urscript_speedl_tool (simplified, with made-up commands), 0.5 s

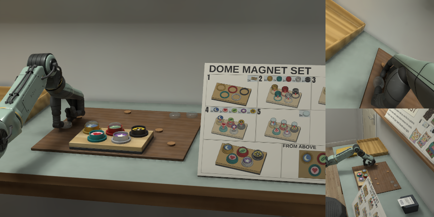R -330 608 1647, -1 100 0, 41 0 91, 18, tips 22 29 129, 23 80 130, 8 53 89, -13 48 79. Base. Camera 622, -1 32 95, 100 3 0

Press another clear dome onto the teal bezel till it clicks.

speedl(in_tool([-0.041, -0.024, -0.072, 0.00, 0.00, 0.00]), a=5)
rq_move(249)
set_thumb([-0.001, 0.009, -0.001])
set_index([0.001, -0.010, -0.004])
set_middle([0.000, 0.000, -0.012])
set_ring([0.000, 0.000, -0.010])
set_base([0.000, 0.000, 0.000])
